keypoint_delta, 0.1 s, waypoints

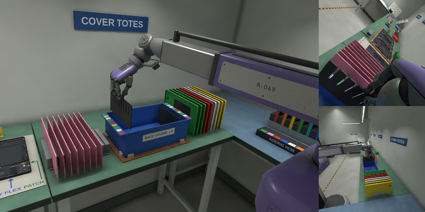R -125 312 821, -7 99 10, -83 0 -55, 0, tips 15 41 122, 24 54 121, 6 54 123, -8 28 64, -17 31 56. Base. Camera 539, 3 38 92, 100 -9 0

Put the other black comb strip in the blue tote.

R499507501501500499501501499t502516493i498494498m499491495r500500499l501500501 B500500500
